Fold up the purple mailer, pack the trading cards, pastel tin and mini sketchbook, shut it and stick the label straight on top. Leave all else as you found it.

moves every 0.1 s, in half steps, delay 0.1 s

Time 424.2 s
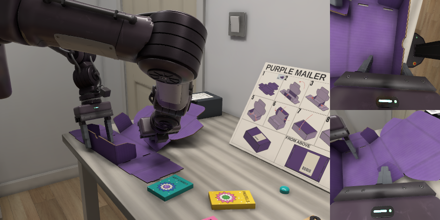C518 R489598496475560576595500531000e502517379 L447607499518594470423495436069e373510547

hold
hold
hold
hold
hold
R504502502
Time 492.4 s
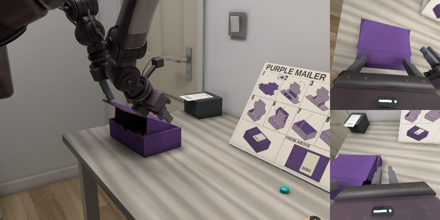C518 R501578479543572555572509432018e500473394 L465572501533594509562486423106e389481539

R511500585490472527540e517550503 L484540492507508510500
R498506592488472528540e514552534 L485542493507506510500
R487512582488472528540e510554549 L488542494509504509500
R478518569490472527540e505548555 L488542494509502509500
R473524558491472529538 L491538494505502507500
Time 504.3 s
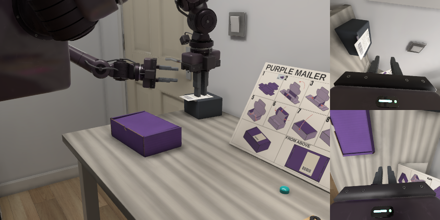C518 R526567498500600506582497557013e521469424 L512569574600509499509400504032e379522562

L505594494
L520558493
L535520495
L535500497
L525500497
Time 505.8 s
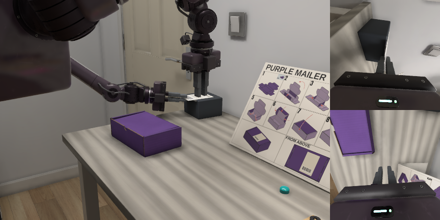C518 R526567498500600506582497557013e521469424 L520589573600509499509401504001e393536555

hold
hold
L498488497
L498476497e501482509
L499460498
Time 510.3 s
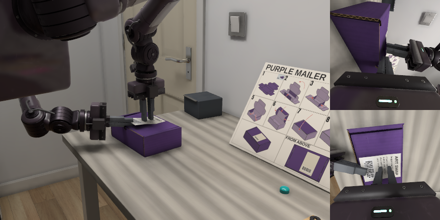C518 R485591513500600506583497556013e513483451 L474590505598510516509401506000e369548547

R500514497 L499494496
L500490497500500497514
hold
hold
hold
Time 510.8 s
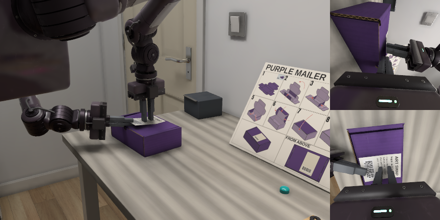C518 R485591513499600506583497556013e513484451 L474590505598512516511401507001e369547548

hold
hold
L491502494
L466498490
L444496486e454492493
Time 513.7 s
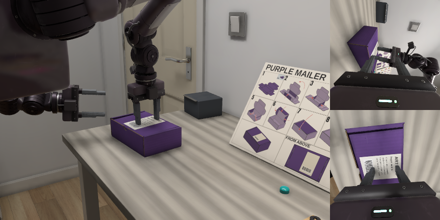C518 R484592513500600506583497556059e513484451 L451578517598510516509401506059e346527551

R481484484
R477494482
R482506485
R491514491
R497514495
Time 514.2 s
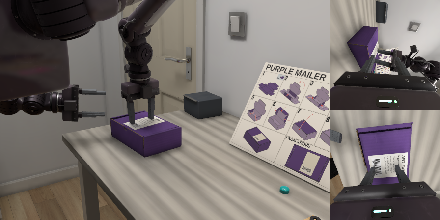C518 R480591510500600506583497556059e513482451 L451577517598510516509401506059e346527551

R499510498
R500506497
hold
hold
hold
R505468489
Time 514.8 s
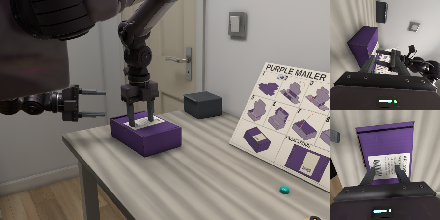C518 R480592510500600506583496556059e513484451 L451578517598510516509401506059e346527551

R512432479500500500521
R517422466
R521432451
R529446438
R535458429
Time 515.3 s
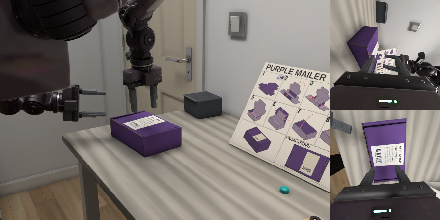C518 R483578503500600506583496556059e517474441 L451577517598510516509401506059e346527551

R538466422e525474411
R542470417e520480407
R541470415e517488402
R535470424e510492410
R521480453e504496446
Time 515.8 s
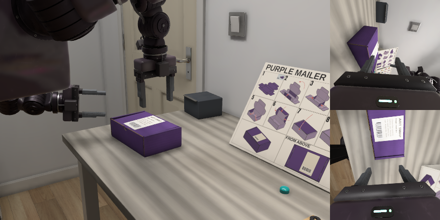C518 R494568481500600507583496555080e523468415 L451578517598510516509401506059e345527551

Re501498484
R500500500498500501500
hold
hold
L473492534500500500520
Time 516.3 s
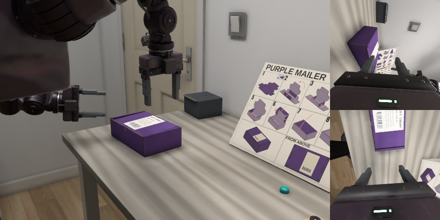C518 R497565476499600506583497556080e523468408 L451578517598510516509401506059e345527551

L447484571
L438480585
L442482580
L465490547
L490496514
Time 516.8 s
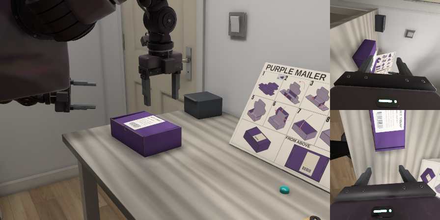C518 R497565476500600506583497556080e523468408 L439574534598510516509401506075e333508547

R500500497 L502498499
hold
hold
hold
hold
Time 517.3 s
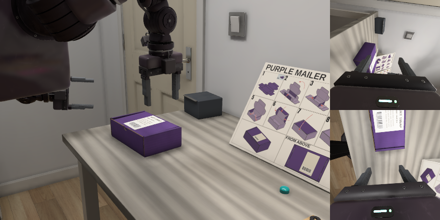C518 R497565476500600506583497556080e523468408 L438574536598510516509401506079e332506547

hold
hold
hold
hold
hold
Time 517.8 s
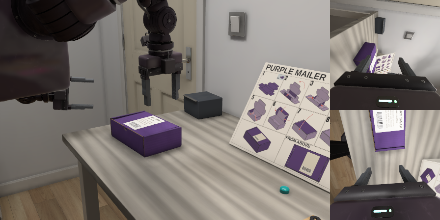C518 R497565476500600506583497556080e523468408 L437574536598510516509401506079e332506547

hold
hold
hold
hold
hold
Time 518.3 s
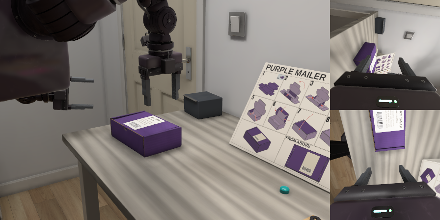C518 R497565476500600506583497556080e523468408 L437574536598510516509401506079e332506547

done
